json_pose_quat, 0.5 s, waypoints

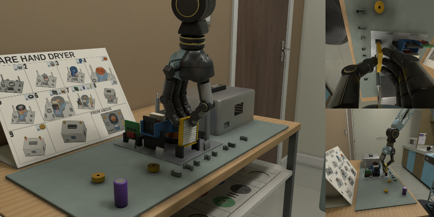R 604 18 113, 12 -7 -99, 98 15 11, 5, tips 0 -16 175, 30 13 178, 0 13 177, -30 13 178. Camera 14 625 339, 73 -64 -24, -66 -75 -1
{"arm": {"position": [0.604, 0.018, 0.113], "rotation": [0.071, 0.650, 0.756, 0.012], "gripper": 0.005, "thumb": [0.000, -0.016, 0.175], "index": [0.030, 0.013, 0.178], "middle": [0.000, 0.013, 0.177], "ring": [-0.030, 0.013, 0.178]}}

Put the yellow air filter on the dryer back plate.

{"arm": {"position": [0.603, 0.022, 0.092], "rotation": [0.091, 0.648, 0.756, -0.006], "gripper": 0.000, "thumb": [0.000, 0.020, 0.153], "index": [0.030, -0.008, 0.168], "middle": [0.000, -0.006, 0.168], "ring": [-0.030, -0.009, 0.168]}}
